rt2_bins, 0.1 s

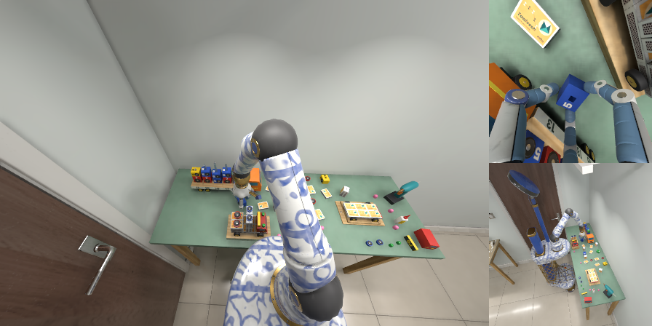R 431 193 40, 1 0 -100, -50 87 0, 47, tips 0 -29 146, 28 16 147, -28 16 147. Base. Camera 18 156 800, 66 4 -75, 6 -100 0

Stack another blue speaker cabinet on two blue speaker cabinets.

0 128 128 128 128 128 128 176 128 126 128 128 128 128 127 128 127 128 128 128
